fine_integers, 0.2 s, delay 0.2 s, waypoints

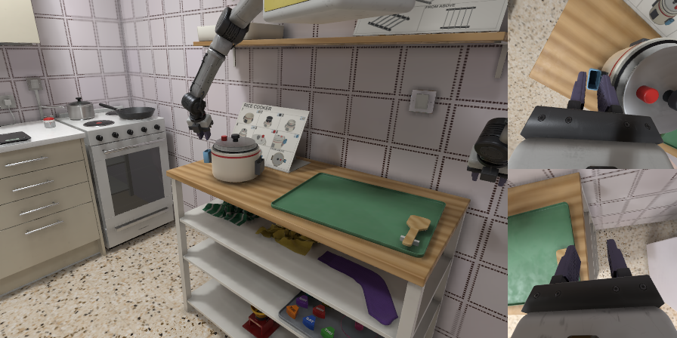R 437 -146 1068, 62 34 -71, 48 -88 -1, 45. L -115 713 1026, 31 38 -87, 77 -64 0, 22. Base. Camera -420 -624 1372, 35 87 -35, 93 -37 0
43709,-14643,106848,-26545,-6687,-10960,4516,-11456,71250,102599,-25711,-12149,-6784,2160,0,0,0

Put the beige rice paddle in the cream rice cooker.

43705,-14659,106855,-26573,-6581,-11005,4516,-11444,71287,103256,-25827,-12166,-6673,4476,11,-10,-4
